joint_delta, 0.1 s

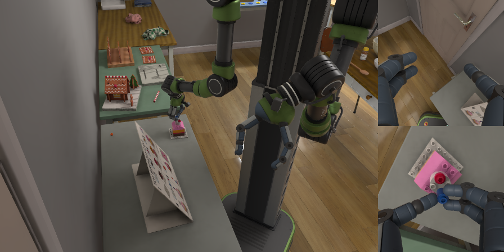R joints 101 -9 83 -34 -73 -88, -19 -513 840, 12 -1 -99, 99 -6 12, 6, tips 0 -12 130, 12 11 131, -12 10 130. L joints 0 20 129 40 -97 102, 619 148 1354, 71 0 -71, 6 -100 6, 71, tips 0 44 145, 12 -44 146, -12 -44 146. Torso joints 835. Base. Camera 1172 301 1843, -69 -42 -59, -53 85 0

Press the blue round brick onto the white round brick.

R500498501500501500494t500503499i500495498m500498499 Lt500500500i500500500m500500500 B500500500
